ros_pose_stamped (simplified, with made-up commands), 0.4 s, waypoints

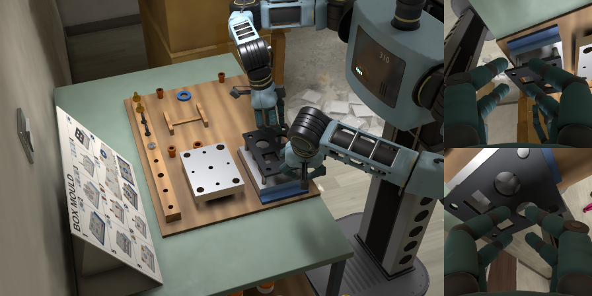R 380 -47 160, -20 16 -97, -62 -78 0, 15, tips 18 -16 130, 19 15 130, -19 17 129, -19 -15 130. L 403 144 185, -21 -36 -91, 87 -48 -1, 22, tips 19 19 131, 19 -19 131, -19 -19 131, -19 18 131. Base. Camera 872 857 1037, -26 -68 -68, -92 38 -4
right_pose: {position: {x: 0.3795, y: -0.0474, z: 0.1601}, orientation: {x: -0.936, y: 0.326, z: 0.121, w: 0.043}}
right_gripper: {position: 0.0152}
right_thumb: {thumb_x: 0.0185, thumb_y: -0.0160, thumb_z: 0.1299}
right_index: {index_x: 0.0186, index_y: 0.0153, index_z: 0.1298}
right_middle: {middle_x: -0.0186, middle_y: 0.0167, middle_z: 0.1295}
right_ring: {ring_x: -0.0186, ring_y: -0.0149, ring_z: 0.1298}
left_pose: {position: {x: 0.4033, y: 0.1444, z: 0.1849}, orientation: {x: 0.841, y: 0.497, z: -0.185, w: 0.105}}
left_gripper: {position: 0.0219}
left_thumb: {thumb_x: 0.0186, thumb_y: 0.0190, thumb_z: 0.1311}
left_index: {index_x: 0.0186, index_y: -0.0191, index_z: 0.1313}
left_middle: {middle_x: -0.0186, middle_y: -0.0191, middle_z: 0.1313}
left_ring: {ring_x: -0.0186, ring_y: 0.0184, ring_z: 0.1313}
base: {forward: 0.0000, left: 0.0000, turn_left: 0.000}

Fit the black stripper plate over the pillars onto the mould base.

right_pose: {position: {x: 0.3760, y: -0.0916, z: 0.1506}, orientation: {x: -0.734, y: 0.616, z: 0.220, w: 0.185}}
right_gripper: {position: 0.0209}
right_thumb: {thumb_x: 0.0185, thumb_y: -0.0188, thumb_z: 0.1315}
right_index: {index_x: 0.0186, index_y: 0.0185, index_z: 0.1310}
right_middle: {middle_x: -0.0186, middle_y: 0.0193, middle_z: 0.1306}
right_ring: {ring_x: -0.0186, ring_y: -0.0191, ring_z: 0.1316}
left_pose: {position: {x: 0.3935, y: 0.0851, z: 0.1510}, orientation: {x: 0.732, y: 0.606, z: -0.241, w: 0.199}}
left_gripper: {position: 0.0222}
left_thumb: {thumb_x: 0.0186, thumb_y: 0.0194, thumb_z: 0.1315}
left_index: {index_x: 0.0186, index_y: -0.0193, index_z: 0.1314}
left_middle: {middle_x: -0.0186, middle_y: -0.0193, middle_z: 0.1314}
left_ring: {ring_x: -0.0186, ring_y: 0.0187, ring_z: 0.1313}
base: {forward: 0.0000, left: -0.0001, turn_left: 0.000}
